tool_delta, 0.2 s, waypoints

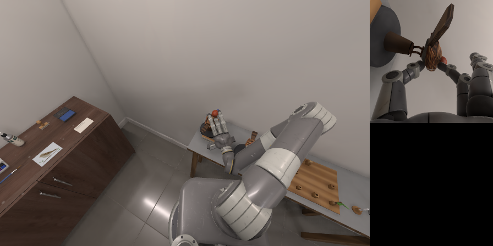R 199 737 519, -18 -3 98, -28 -96 -8, 31, tips 0 -29 175, 30 99 175, 0 25 178, -30 95 176. Base. Camera 1719, 0 82 58, 100 0 0

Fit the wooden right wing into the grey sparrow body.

R500500500500500500505t500498500i500503498m500502500r500504498
